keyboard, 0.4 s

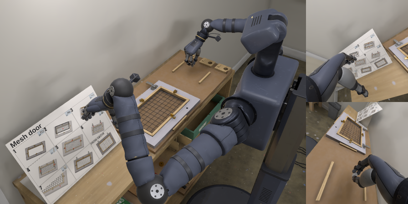R 222 994 1447, 1 100 0, -80 1 -60, 6, tips 15 36 124, 24 55 125, 6 58 125, -11 43 56, -22 42 51. L -178 785 786, 0 100 0, 85 0 -52, 96, tips 15 12 123, 21 -106 124, 4 -106 125, -13 -107 122, -28 -104 102. Base. Camera 1954, 0 66 75, 100 0 0

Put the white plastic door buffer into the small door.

R> a17 f1 s92 q5 x6
